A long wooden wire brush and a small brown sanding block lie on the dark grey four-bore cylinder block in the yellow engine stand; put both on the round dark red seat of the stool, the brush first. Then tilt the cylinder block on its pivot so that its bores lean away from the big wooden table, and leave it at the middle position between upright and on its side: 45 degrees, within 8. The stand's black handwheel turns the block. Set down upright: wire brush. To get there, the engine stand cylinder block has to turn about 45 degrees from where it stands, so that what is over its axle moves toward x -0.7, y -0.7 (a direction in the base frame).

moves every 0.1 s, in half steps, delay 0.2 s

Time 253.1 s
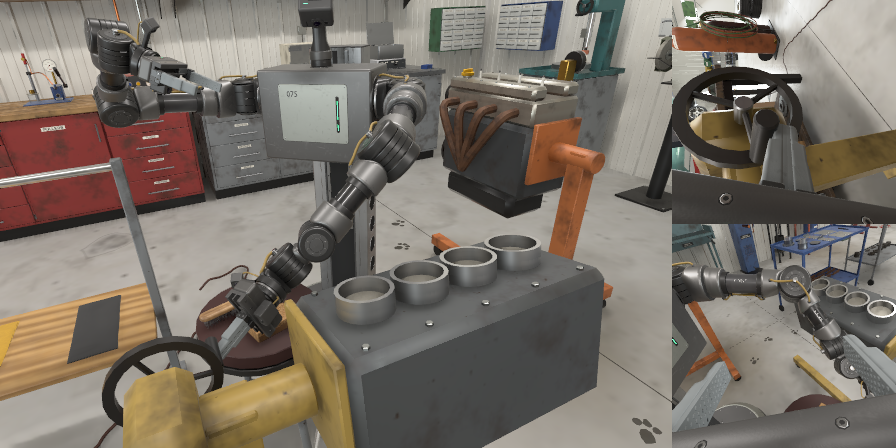C526 R430530480591538482485490402110e346544538 L441630385445535424535592517000e524561452

L478426489
L469432483
L461438480
L453446476
L447456474
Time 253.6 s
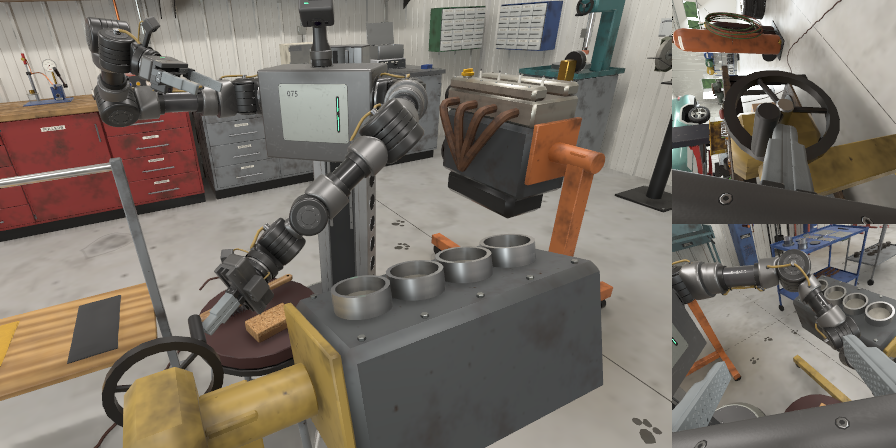C526 R430530480591538482485490402110e346544538 L436614383445535424536592517000e524550451

L443464472
L439468471
L433472469
L431476469
L435488469
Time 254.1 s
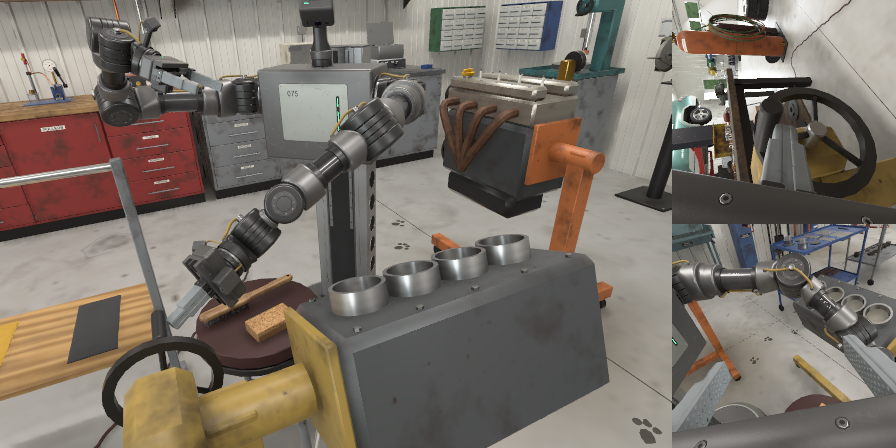C526 R430530480591538482485490402110e346544538 L424608377445535424535592517000e512551455

L441500473
L451506476
L465504484
L494500496494498504500
L522494507494496502500
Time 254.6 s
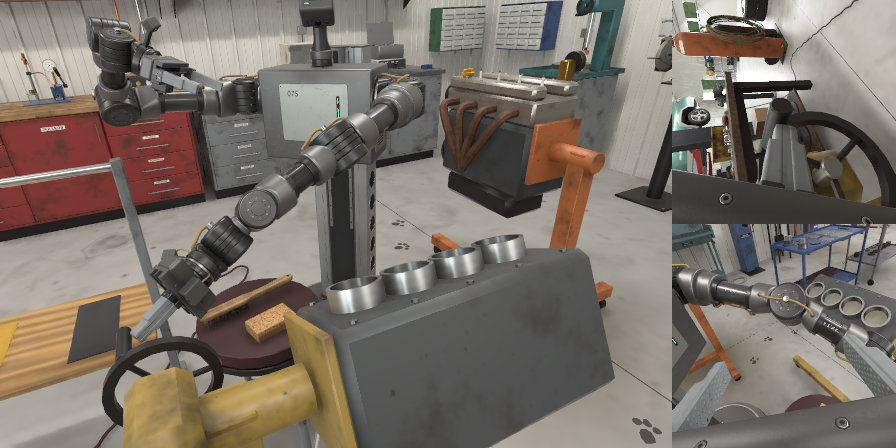C526 R430530480591538482485490402110e346544538 L414610372445536424536592517000e496564465

L547506516492490500500
L571540523492482498500
L581572522492478498500
L577594517494482498500
L560606509
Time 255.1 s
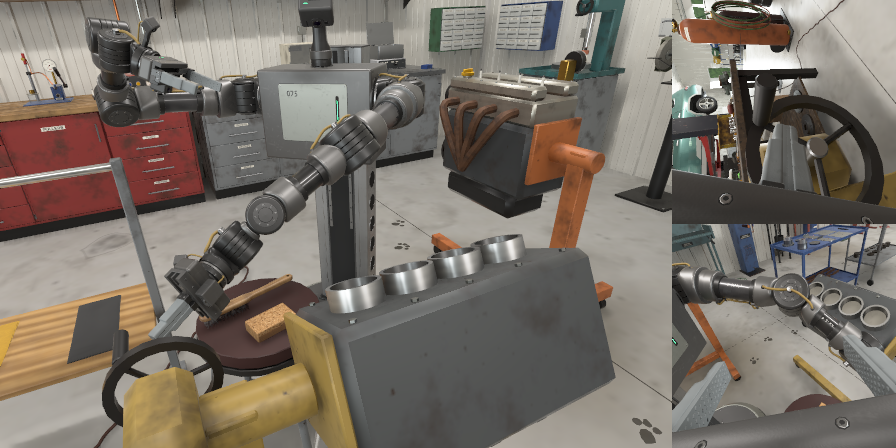C526 R430530480591538482485490402110e346544538 L425616376454531417534593515000e507560458

L538604502500504500500
L522588495504510502500
L515560481504510502500
L513532475
L509512482
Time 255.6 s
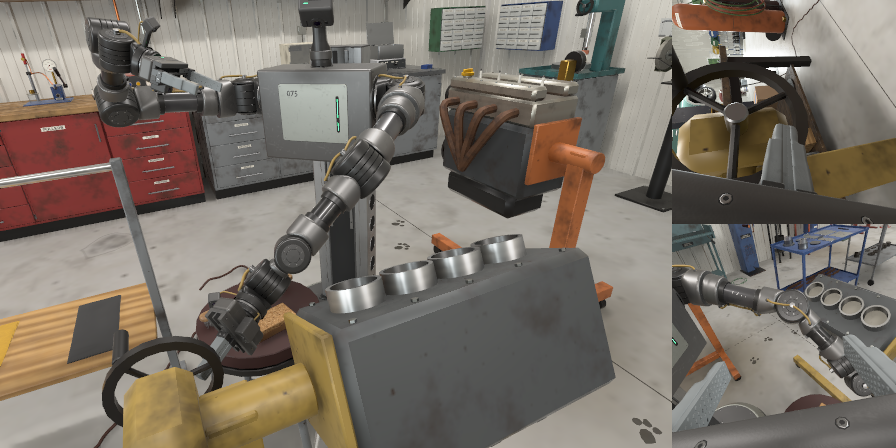C526 R429530480591538482485490402110e346544538 L435638375453531417534593516000e510575459

hold
hold
hold
L504498490
L507498480
L515494473500502500500
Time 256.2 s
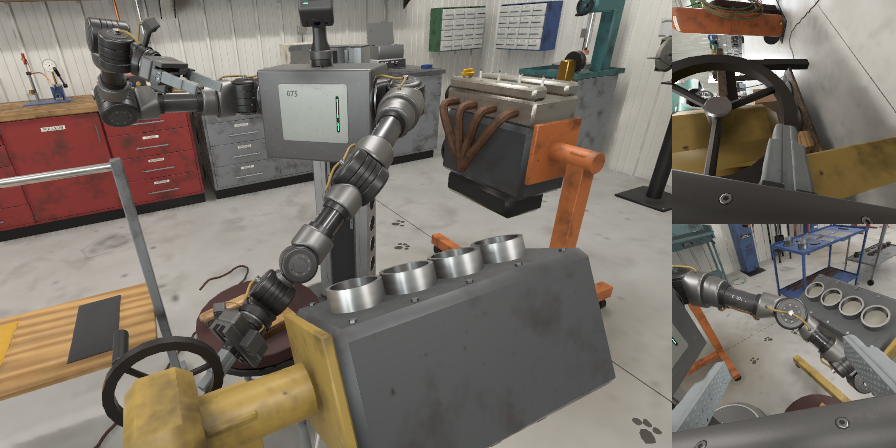C526 R429530480591538482485490402110e346544538 L436640373452531418534593516000e509578461

L521490473e514512495
L529486467
L534480462
L540470464494492498500
L544458466492486498500
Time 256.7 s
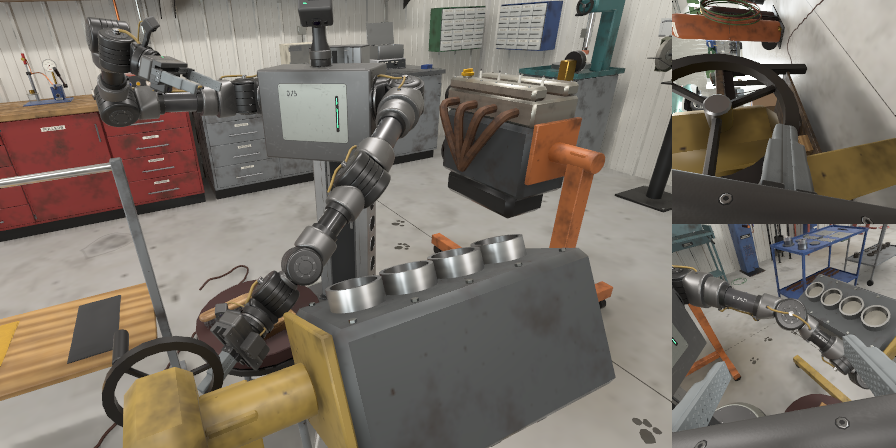C526 R429530481591537482484490402110e346544539 L436640372449533421535592516000e512579460

L548448466490480498500
L548442466488478499500
L544442464486478499500
L540442460486478501500
L534444458486480501500
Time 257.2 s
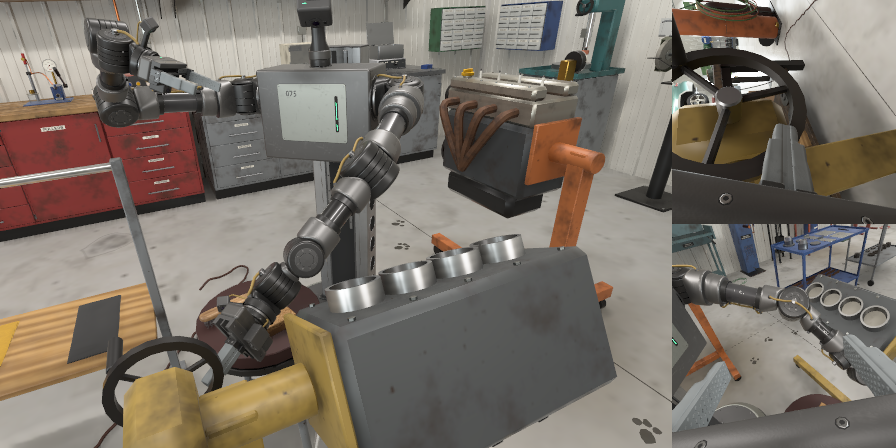C526 R429530480591537482485490402110e346544538 L439635373453534418536592518000e516570456

L532442457
L526440455
L522440455
L518440451
L514442451
